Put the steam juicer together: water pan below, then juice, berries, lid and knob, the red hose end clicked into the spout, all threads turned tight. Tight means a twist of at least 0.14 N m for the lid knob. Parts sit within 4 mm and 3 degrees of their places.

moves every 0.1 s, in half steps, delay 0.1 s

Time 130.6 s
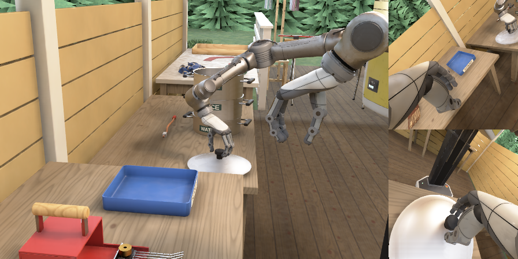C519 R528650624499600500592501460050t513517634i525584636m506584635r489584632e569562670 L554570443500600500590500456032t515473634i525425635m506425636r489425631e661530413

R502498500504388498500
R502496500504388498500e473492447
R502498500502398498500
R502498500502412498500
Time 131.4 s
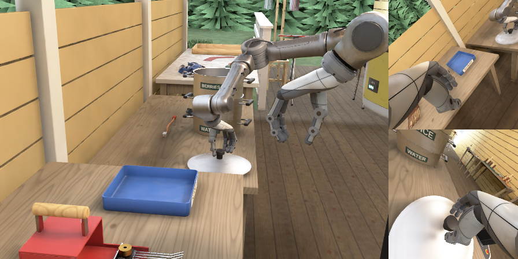C519 R528650624500600501572499570050t513517634i525584636m506584635r489584632e563559660 L554570443500600500590500456032t515473634i525425635m506425636r489425631e661530413

R500500502500504502500t500502500i500498500m500499500r500498500
R500498500500508502500t501506500i500495500m500495500r500495500
R502498502500514500500i500495500r500495500
R502498502500520500500t501505500i500494500m500495500r500494500e495500490
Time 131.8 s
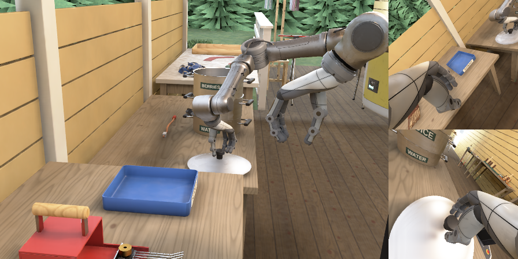C519 R528650624499600501574500567043t514521634i525580636m506581635r489581632e563560660 L554570443500600500590500456032t515473634i525425635m506425636r489425631e661530413

R502500502500528500500t501504500i500494500m500495500r500494500
R500500502500538502500t501504500i500494500m500495500r500494500
R502500502498554502500t500501500i500494500m500495500r500494500
R502500502498572502500t500505499i499496499m500499499r500495500
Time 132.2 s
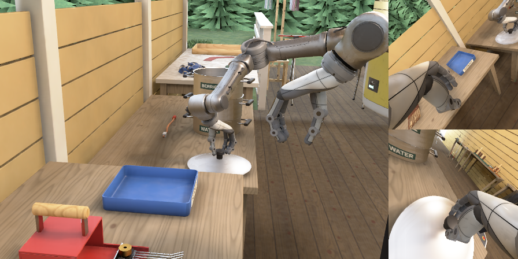C519 R528650624499600502588500547034t514524634i525575636m506575636r489573632e563560661 L554570443500600500590500456032t515473634i525425635m506425636r489425631e661530413

R500502502498588500500t501516496i499491497m500497498e511510517
R500504502498600500500t503527492i498487496m500494498
R502504502498604502500t503529491i498484495m500493498e524504547
R502504504498606502500t502527492i498483495m500491498
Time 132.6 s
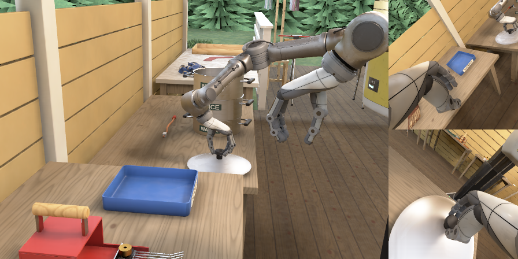C519 R528650624500600502599501483032t515527634i525574635m506575635r489569632e567561668 L554570443500600500590500456032t515473634i525425635m506425636r489425631e661530413

R502504504498606502500t502527492r500499500e542496568
R502504504498606502500t502527492
R502504502498606502500t502527491e552484573
R502504502498606504500t502527491
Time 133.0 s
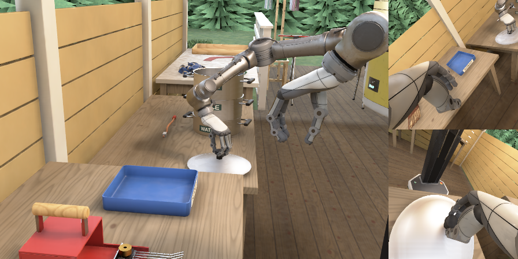C519 R528650624500600502559502419031t515527634i526574635m506575635r489569632e576558683 L554570443500600500590500456032t515473634i525425635m506425636r489425631e661530412

R502504504498606504500t502527491e553466565
R500504504498602504500t502527491
R500504504498584504500t502527492
R502504504498564502500t502527492
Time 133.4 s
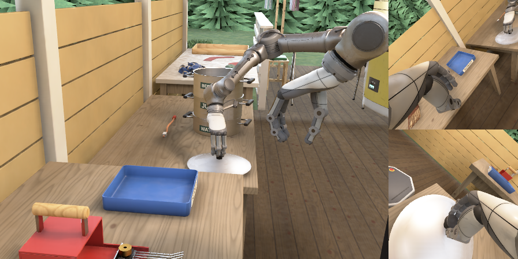C519 R528650624500600502488502401031t515527634i526574635m506575635r489569632e585550694 L554570443500600500590500456032t515473634i525425635m506425636r489425631e661530412

R504504502500552502500t502527491e519490517
R506504500500550502500t502527491e535534526
R508504498498556502500t502527491e558580535
R506504500498564502500t502527491e568606531
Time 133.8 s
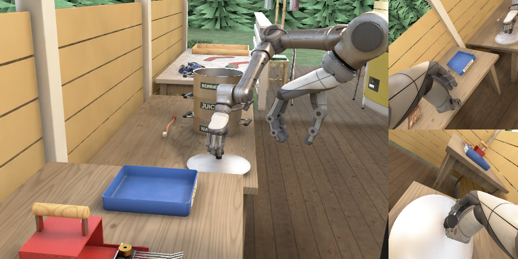C519 R528650624500600502450502413031t515527634i526574635m506575635r489568632e593555700 L554570443500600500590500456032t515473634i525425635m506425636r489425631e661531413

R504504502500572504500t502527491
R504504500502584504500t502527492
R504504500500598504500t502527492e535606484
R502504500500604504500t502527492
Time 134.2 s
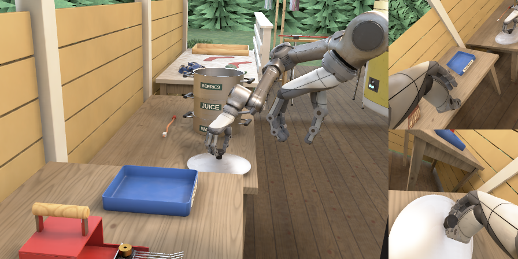C519 R528650624500600502412501453031t515527634i526574635m506575635r489568632e604576701 L554570443500600500590500456032t515473634i525425635m506425636r489425631e661530412

R502504500500604502500t502527492
R502504502500594502500t502527491
R502502502502576502500t502527492e481564443
R504502502504546502500t502527492
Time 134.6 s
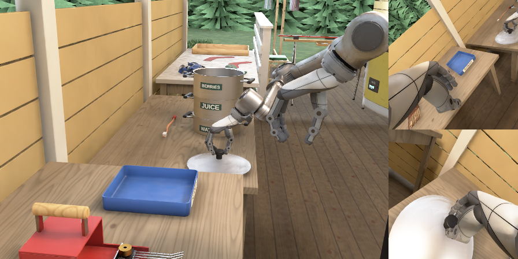C519 R528650624500600500402500522031t515527634i526574635m506575635r489568632e603593691 L554570443500600500590500456032t515473634i525425635m506425636r489425631e661530413

Rt502527492
Rt502527492m500491497
Rt502526492
Rt501521494i498486496m500493497
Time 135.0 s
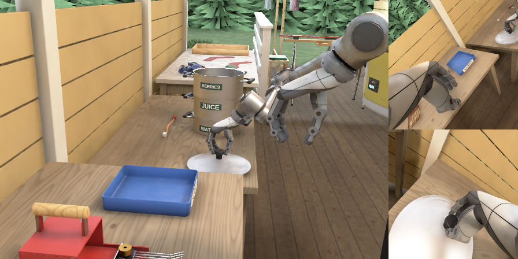C519 R528650624499600501406499535031t515527634i526574635m506575635r489568632e602595689 L554570443500600500590500456032t515473634i525425635m506425636r489425631e661530413

R502500502500496500500t500508498i499495499m500497499
R502498502500492500500t500499500i500501500m500501500
R502496502500484500500r500501500
R502496500502476500500i500501500m500501500r500502500
R502498500500458500500t500499500m500501500r500502500
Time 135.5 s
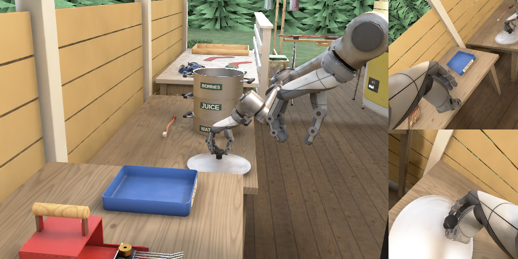C519 R528650624499600501404499527035t514525634i526576636m506576635r489569632e603593691 L554570443500600500590500456032t515473634i525425635m506425636r489425631e661530413

R502498500500440500500t500498500i500502500m500503500r500503500
R502498502500418498500t499494500i500505500m500506500r500508500e508428548
R502498502500400498500t499493500i499507500m500507500r500512500
R502498502498390498500t499495500m500504500r500511500
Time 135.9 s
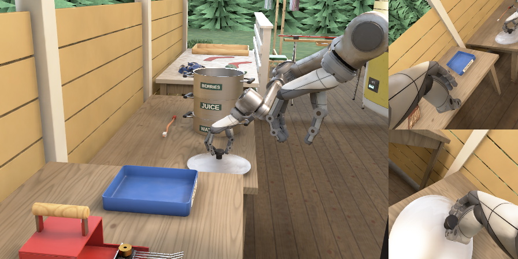C519 R528650624500600503402501479043t514521634i526580636m506581635r489576632e604579700 L554570443500600500590500456032t515473634i525425635m506425636r489425631e661530413

R502498502498390498500
R500494502498410498500e440382495
R498494502498432500500
R498494504498442498500
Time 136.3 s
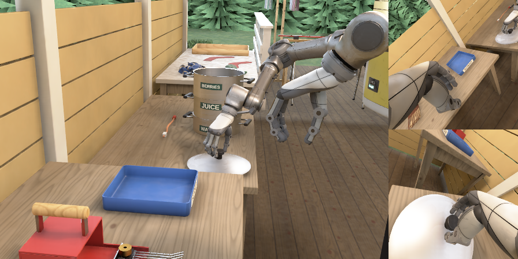C519 R528651624500600502440502420050t513518634i525584636m506584636r489584632e594557701 L554570443500600500590500456032t515473634i525425635m506425636r489425631e661530412

R500496504500446498500e444432465
R498494504500442500500
R504496498500436498500
R504496496500434496500
